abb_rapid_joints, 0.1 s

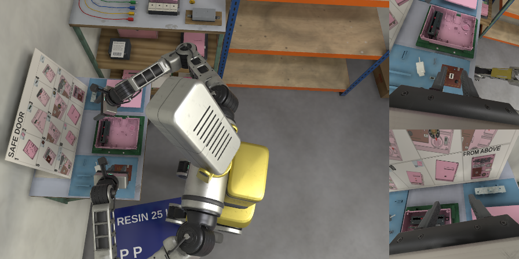R joints 55 52 -63 110 -137 61 41, 545 -195 61, 65 19 -74, 28 -96 0, 68. L joints 62 44 -70 120 -101 64 -11, 384 30 74, 9 -58 -81, -99 -16 0, 34. Torso joints 353. Base. Camera 79 231 1204, 4 -35 -94, -98 -20 3
T_ROB_R: MoveAbsJ [54.5,52.2,-62.7,109.5,-136.9,60.9,41.0], vmax, fine, tool0;
T_ROB_R: g_MoveTo 67.7;
T_ROB_L: MoveAbsJ [62.3,43.9,-70.5,119.8,-100.8,63.8,-10.8], vmax, fine, tool0;
T_ROB_L: g_MoveTo 33.7;
Set_torso [353.4];
Set_base [0.0,0.0,0.0];

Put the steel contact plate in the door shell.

T_ROB_R: MoveAbsJ [56.1,55.1,-62.0,101.5,-126.3,54.3,26.9], vmax, fine, tool0;
T_ROB_R: g_MoveTo 50.7;
